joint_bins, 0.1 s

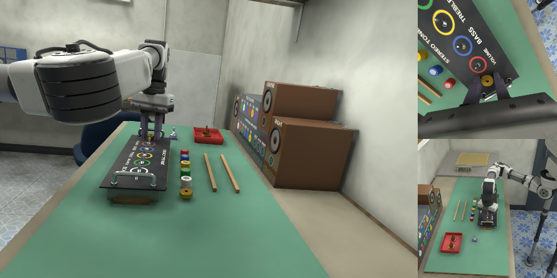R joints 45 94 -77 120 -80 99 -162, 635 104 63, 0 -1 -100, -85 53 0, 28. Torso joints 570. Base. Camera 579 -616 272, 29 92 -27, 95 -27 12

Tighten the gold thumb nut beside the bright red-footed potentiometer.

128 128 128 128 128 128 127 1 128 128 128 128
